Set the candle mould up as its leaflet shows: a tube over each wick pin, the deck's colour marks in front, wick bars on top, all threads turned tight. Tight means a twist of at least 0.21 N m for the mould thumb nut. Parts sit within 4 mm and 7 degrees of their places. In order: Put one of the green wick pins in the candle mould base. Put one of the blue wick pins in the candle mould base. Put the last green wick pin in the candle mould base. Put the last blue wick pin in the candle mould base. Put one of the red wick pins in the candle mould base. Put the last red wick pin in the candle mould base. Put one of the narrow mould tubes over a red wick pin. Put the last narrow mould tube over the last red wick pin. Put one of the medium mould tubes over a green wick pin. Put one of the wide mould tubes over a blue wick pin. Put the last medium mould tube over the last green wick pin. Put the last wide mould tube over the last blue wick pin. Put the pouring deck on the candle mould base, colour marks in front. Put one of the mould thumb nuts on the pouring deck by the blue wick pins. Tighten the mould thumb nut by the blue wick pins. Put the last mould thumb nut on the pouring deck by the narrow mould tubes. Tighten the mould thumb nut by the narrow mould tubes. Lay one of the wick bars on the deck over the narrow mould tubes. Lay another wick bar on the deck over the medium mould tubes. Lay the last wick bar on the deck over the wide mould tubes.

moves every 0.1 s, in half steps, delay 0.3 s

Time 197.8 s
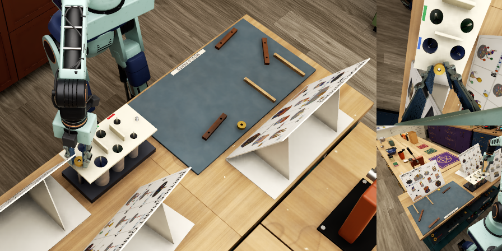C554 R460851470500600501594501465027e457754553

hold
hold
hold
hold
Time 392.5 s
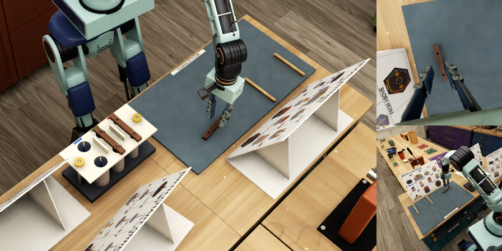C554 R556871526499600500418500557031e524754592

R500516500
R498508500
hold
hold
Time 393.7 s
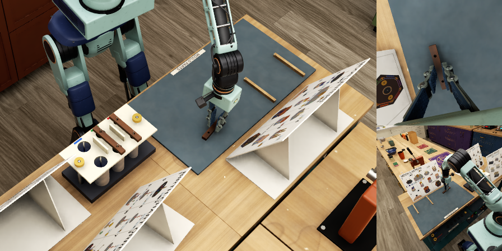C554 R556879527499600500418499557016e526757590

R500458500
R500450500
R500456500
R500476500500500500500
hold
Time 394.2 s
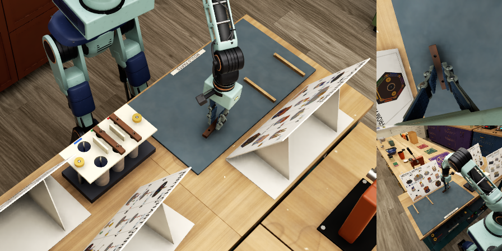C554 R556873527500600500418500557016e524754592

R500500500
hold
R498498498500498500500
R484490492500492500500
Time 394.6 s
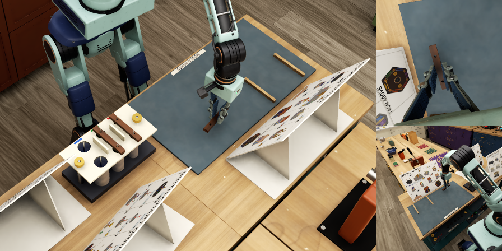C554 R556868527500600500418500557015e523752593

R467480481500484500500
R447470470500476500500e472480489
R435462464500470500500
R427458462500466500500
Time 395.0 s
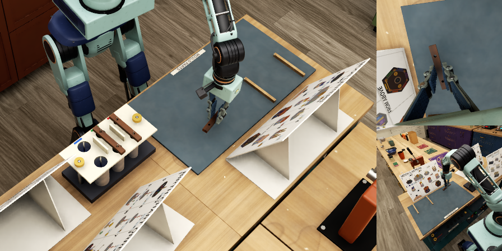C554 R552866525500600500415500552015e520750591

R425458462500466500500
R425456458500466502500
R425456458500466502500
R425458460500464502500
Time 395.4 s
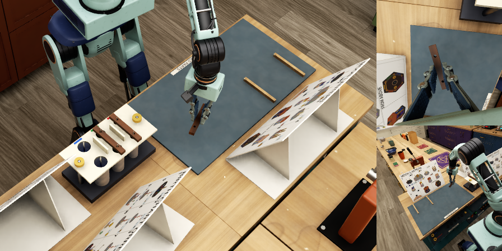C554 R537858517501600500404501530015e511744588

R423460460500464500500
R423464458500466500500
R425468458500466502500
R425472460500464502500
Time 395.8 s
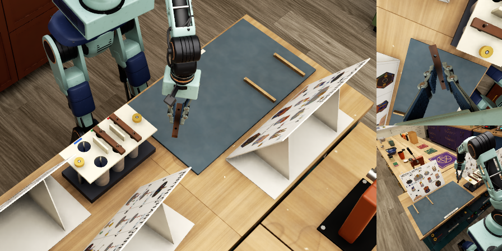C554 R521848508500600500400500503015e501740584

R425476460500464500500
R425482460500466500500
R425486460500466502500
R423492460500464502500
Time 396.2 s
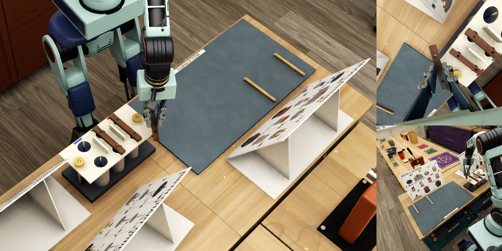C554 R504842499500600500403501477015e493739578

R427498460500466500500e475512469
R425504460500466500500e475514467
R423508460498464500500e469516465
R429512462498468500500
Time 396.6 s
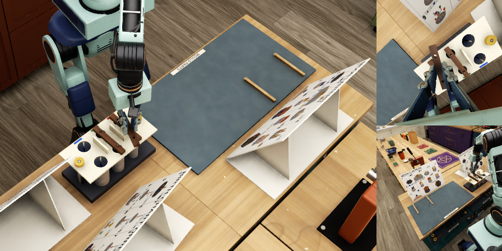C554 R488840490500600501412501452015e486741571

R435516466498470500500
R453516473500476500500
R467512481500484502500
R482506491498492502500
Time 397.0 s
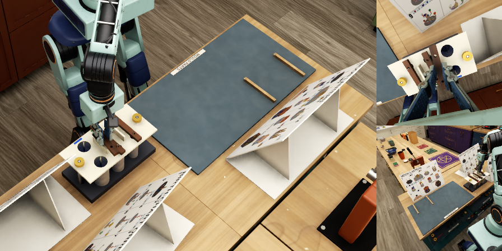C554 R473843481500600501427501432015e479745564

R494502498
hold
hold
R500510500
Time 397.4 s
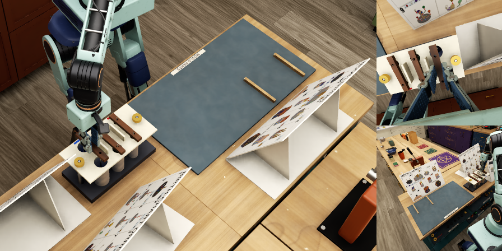C554 R468844479500600500433500426015e477747561

R500520500
R500524500
R500520500
R500518500
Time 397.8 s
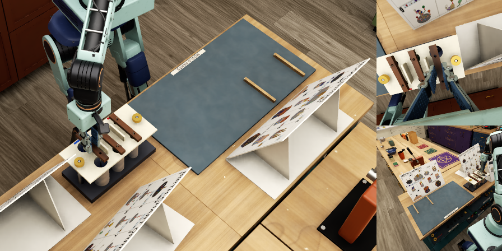C554 R468846479500600500432500426015e477747561

R500518500
R500518500
R500516500
hold
